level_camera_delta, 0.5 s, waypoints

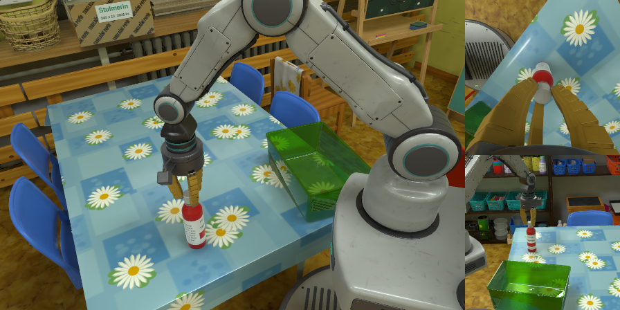R -125 552 583, 0 100 0, -100 0 5, 27. Camera 721, -3 60 80, 100 4 0

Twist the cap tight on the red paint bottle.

R500494500500500500510
